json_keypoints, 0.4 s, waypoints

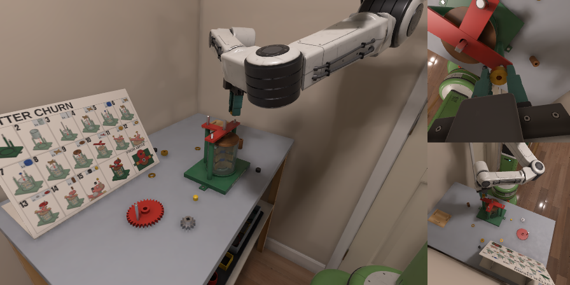R 675 58 224, -1 0 -100, 73 -68 0, 27. Base. Camera 359 724 472, 45 -76 -46, -84 -53 6
{"arm": {"points": [675.4, 58.5, 344.4, 657.7, 74.4, 224.5, 692.0, 42.5, 224.4]}, "base": [0.0, 0.0, 0.000]}

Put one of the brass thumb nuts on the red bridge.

{"arm": {"points": [680.6, 60.6, 344.1, 672.2, 66.9, 224.1, 687.8, 54.3, 224.1]}, "base": [0.0, -0.1, 0.000]}
